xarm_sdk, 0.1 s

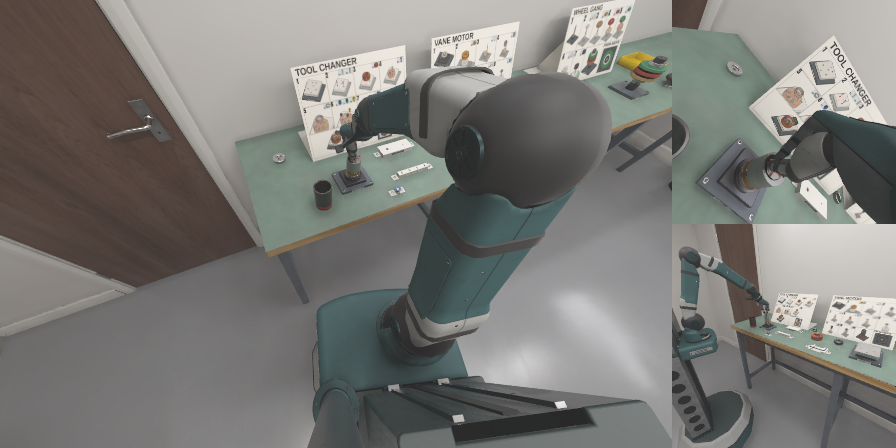R 567 60 982, 4 -13 -99, 96 28 0, 0, tips 17 40 124, 16 53 125, 7 45 63. Base. Camera 8 166 1483, 52 -5 -85, -10 -99 0
arm.set_servo_cartesian([566.6, 60.4, 981.9, 179.7, 8.1, 106.4])
arm.set_gripper_position(0)
arm.move_thumb(16.6, 39.9, 124.1)
arm.move_index(16.4, 53.4, 124.9)
arm.move_middle(6.7, 44.8, 62.6)
base.move(0.0, 0.0, 0.0)

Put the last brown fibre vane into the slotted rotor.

arm.set_servo_cartesian([564.5, 60.6, 982.1, 179.9, 13.0, 113.4])
arm.move_thumb(15.6, 47.8, 121.2)
arm.move_index(17.3, 46.0, 122.3)
arm.move_middle(6.6, 44.8, 62.6)
